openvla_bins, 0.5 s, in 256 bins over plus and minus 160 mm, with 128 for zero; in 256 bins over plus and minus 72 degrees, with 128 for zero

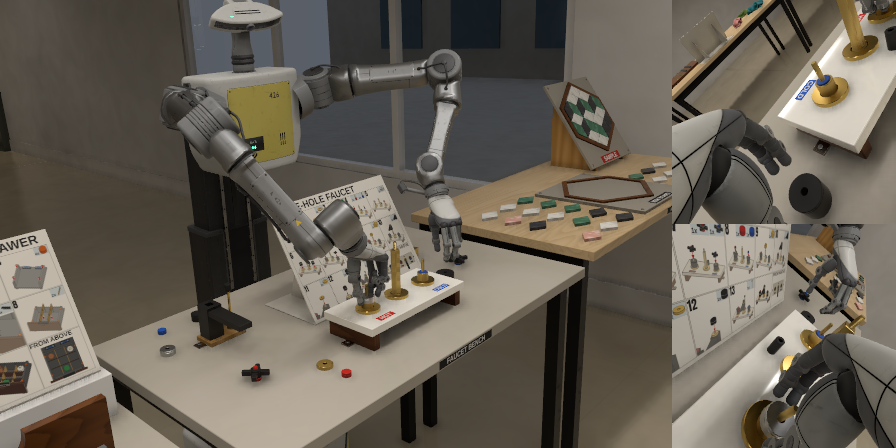R 71 160 1543, 6 95 29, 60 -27 75, 41, tips 14 22 134, 26 79 136, 7 79 135, -11 43 71. L 285 74 1813, 5 95 30, -31 -27 91, 61, tips 12 -12 134, 25 -90 135, 7 -90 135, -11 -43 71. Base. Camera 717, -6 -95 -30

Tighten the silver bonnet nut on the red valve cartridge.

127 129 128 123 36 100 102 128 128 128 128 128 128 128 128 128 128 128 128 128 128 128 128 128 128 150 128 128 128 128 128 128 128 128 128 128 128 128 128 128 128
